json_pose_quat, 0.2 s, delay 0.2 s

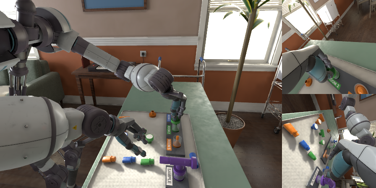R 630 -238 148, 64 -1 -77, 1 100 0, 24, tips 21 27 153, 22 89 155, 9 54 93. L 771 27 119, -1 0 -100, -58 -81 1, 10, tips 22 -40 153, 30 -70 154, 6 -72 155. Base. Camera 702 -713 592, -14 89 -43, 99 14 -3
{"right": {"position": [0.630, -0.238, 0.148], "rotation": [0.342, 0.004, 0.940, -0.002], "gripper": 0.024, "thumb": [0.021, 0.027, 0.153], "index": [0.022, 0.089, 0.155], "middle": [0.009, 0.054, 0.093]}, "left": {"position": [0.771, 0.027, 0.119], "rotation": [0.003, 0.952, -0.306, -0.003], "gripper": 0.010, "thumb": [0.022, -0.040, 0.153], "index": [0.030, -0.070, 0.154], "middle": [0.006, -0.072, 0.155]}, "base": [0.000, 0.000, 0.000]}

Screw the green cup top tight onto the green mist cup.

{"right": {"gripper": 0.025, "index": [0.022, 0.088, 0.155], "middle": [0.009, 0.054, 0.092]}, "left": {"position": [0.772, 0.028, 0.114], "gripper": 0.000, "thumb": [0.021, -0.057, 0.148], "index": [0.029, -0.060, 0.151], "middle": [0.007, -0.063, 0.151]}}
